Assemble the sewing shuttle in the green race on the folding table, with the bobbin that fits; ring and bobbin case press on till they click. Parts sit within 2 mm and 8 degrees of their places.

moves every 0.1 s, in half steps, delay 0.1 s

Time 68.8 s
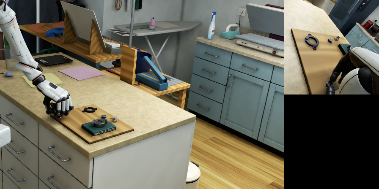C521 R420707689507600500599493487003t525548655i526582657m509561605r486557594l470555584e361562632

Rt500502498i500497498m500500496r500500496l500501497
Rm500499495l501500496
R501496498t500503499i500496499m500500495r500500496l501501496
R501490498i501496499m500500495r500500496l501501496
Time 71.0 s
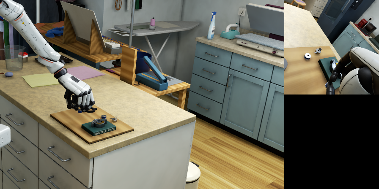C521 R449693676506600499598494481003t524548655i526581657m509563594r485559584l469558576e366559620

R572498467499506497500
R558498474499506497500
R548498476500506496500
R537500483500506496500
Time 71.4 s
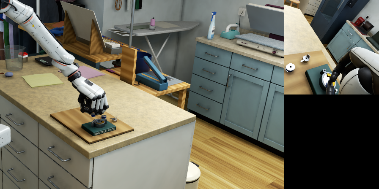C521 R465693669506600498597493476003t524548655i526581657m509563594r485559584l469558576e373561620

R524498488
R511500494
Rt501504499
hold
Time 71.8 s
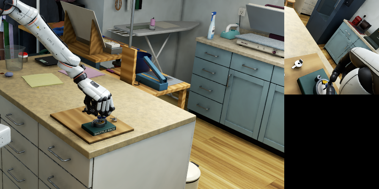C521 R471693666508600498596492474003t524548655i526581657m509563594r485559584l469558576e376562621

hold
hold
hold
hold
R498500499497502501500
